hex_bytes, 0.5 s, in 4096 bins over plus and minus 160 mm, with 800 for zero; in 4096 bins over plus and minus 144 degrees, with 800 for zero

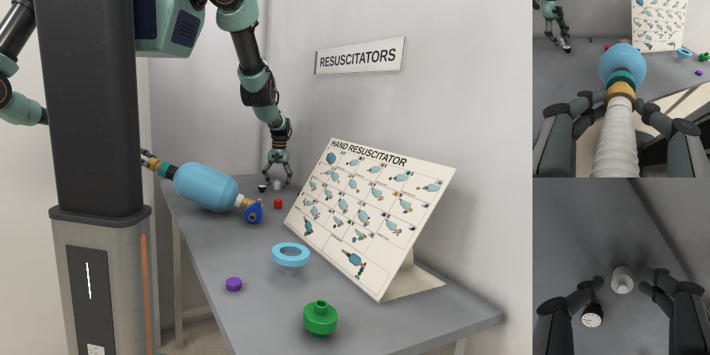R 60 369 1323, 0 100 1, 98 0 -21, 45, tips 0 -32 145, 12 31 147, -12 31 147. L -370 244 1048, 88 46 -9, -5 -11 -99, 32, tips 0 24 144, 12 -25 146, -12 -24 146. Base. Camera 396, 1 25 97, 100 -4 0

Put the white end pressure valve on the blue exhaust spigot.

800800800800800800C9C8008A57E68007687EF80076E7EE800800800800800800DD9800800800800800800800800800800800800
